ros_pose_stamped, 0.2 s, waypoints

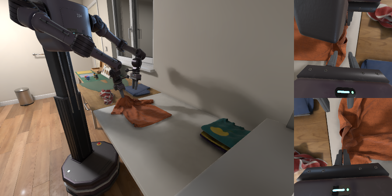R 296 193 897, 8 24 -97, 85 -52 -6, 3. L 358 287 947, -6 -17 -98, -85 52 -4, 34. Base. Camera 903 -649 1305, -38 84 -39, 91 41 -1
right_pose: {position: {x: 0.2963, y: 0.1927, z: 0.8968}, orientation: {x: -0.868, y: -0.481, z: -0.091, w: 0.086}}
right_gripper: {position: 0.0028}
left_pose: {position: {x: 0.3580, y: 0.2871, z: 0.9467}, orientation: {x: 0.485, y: -0.870, z: 0.059, w: 0.066}}
left_gripper: {position: 0.0344}
base: {forward: 0.0000, left: 0.0000, turn_left: 0.000}

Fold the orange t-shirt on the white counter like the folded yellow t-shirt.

right_pose: {position: {x: 0.2960, y: 0.1928, z: 0.8972}, orientation: {x: -0.868, y: -0.481, z: -0.092, w: 0.087}}
right_gripper: {position: 0.0043}
left_pose: {position: {x: 0.3584, y: 0.2868, z: 0.9467}, orientation: {x: 0.485, y: -0.870, z: 0.059, w: 0.066}}
base: {forward: 0.0001, left: -0.0001, turn_left: 0.000}
